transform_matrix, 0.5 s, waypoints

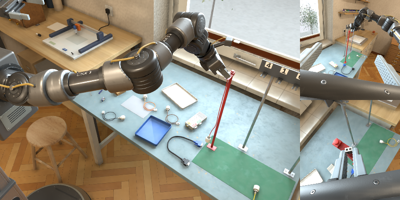R 517 -802 521, 34 -58 -74, -86 -51 0, 13. L 371 -40 698, 25 -97 -7, -97 -24 -9, 110. Camera -309 -861 1105, 66 31 -68, 42 -91 0
right matrix: 0.382 -0.858 0.343 0.517 -0.632 -0.513 -0.580 -0.802 0.674 0.005 -0.739 0.521; gripper: 0.013
left matrix: -0.074 -0.966 0.247 0.371 -0.090 -0.240 -0.967 -0.040 0.993 -0.094 -0.069 0.698; gripper: 0.110

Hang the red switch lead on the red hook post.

right matrix: 0.382 -0.858 0.344 0.518 -0.632 -0.514 -0.580 -0.802 0.675 0.004 -0.738 0.518; gripper: 0.000
left matrix: -0.075 -0.966 0.246 0.371 -0.090 -0.239 -0.967 -0.040 0.993 -0.094 -0.069 0.698
